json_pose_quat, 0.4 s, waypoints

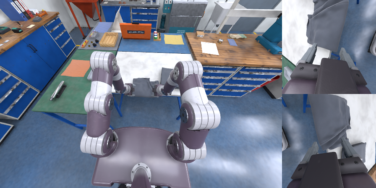R 511 -86 935, 51 31 -80, 84 -1 54, 78. L 508 97 934, 51 -31 -80, -85 0 -53, 78. Base. Camera 13 4 1633, 55 3 -84, 5 -100 0
{"right": {"position": [0.511, -0.086, 0.935], "rotation": [0.089, 0.642, 0.699, 0.302], "gripper": 0.078}, "left": {"position": [0.508, 0.097, 0.934], "rotation": [0.088, -0.641, 0.701, -0.300], "gripper": 0.078}, "base": [0.000, 0.000, 0.000]}

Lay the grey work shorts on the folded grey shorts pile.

{"right": {"position": [0.490, -0.091, 0.915], "rotation": [0.177, 0.604, 0.683, 0.371], "gripper": 0.086}, "left": {"position": [0.488, 0.098, 0.915], "rotation": [0.175, -0.604, 0.685, -0.369], "gripper": 0.087}}
